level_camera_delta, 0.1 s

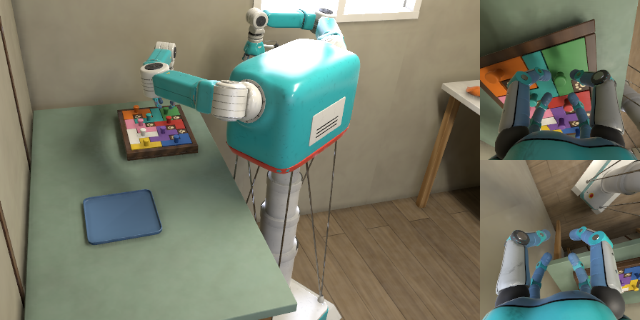R 100 819 1898, 0 100 -1, -73 -1 -69, 44, tips 0 -29 123, 28 0 123, 0 29 123, -29 0 123. L -235 913 1749, -1 100 0, 69 1 72, 43, tips 0 29 123, 27 0 123, 0 -27 122, -27 0 122. Base. Camera 993, 3 55 83, 100 -6 0

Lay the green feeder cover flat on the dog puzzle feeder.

R500500500t500500500i500500500m500500500r500500500 L500459500500500500536t500517501i519500501m500481501r482500501 B500500500
